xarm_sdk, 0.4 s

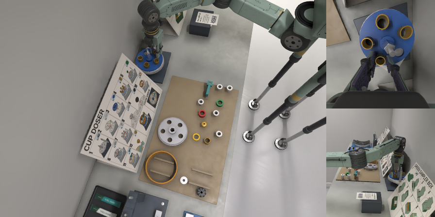R 828 145 99, 0 -1 -100, 98 -22 0, 27. Base. Camera 537 753 961, 17 -35 -92, -95 -29 -7
arm.set_servo_cartesian([827.6, 145.3, 98.7, -179.9, 0.4, 77.5])
arm.set_gripper_position(191)
base.move(0.0, 0.0, 0.0)

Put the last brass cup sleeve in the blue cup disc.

arm.set_servo_cartesian([827.5, 145.3, 103.2, -179.9, 0.5, 77.5])
arm.set_gripper_position(277)
base.move(-0.1, 0.2, 0.0)
